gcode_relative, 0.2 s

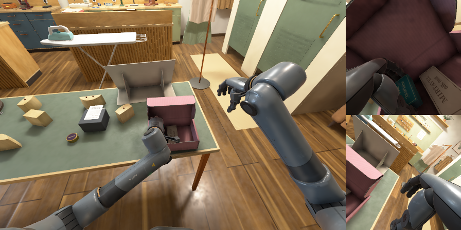R 550 -181 286, 20 4 -98, 96 21 20, 65, tips 17 6 124, 27 87 125, 6 88 124, -16 88 121. L 567 96 61, 31 6 -95, -94 -15 -31, 71, tips 17 -2 124, 27 -89 125, 6 -90 124, -16 -90 121. Base. Head 3 46. Camera 131 4 625, 70 3 -72, 5 -100 0

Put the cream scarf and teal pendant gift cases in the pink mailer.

T1 G91 G1 X0.0 Y0.0 Z0.0 A0.0 B0.0 C0.0 S64.9
T2 G91 G1 X-1.5 Y0.2 Z-20.9 A-0.6 B5.0 C0.0 S55.8
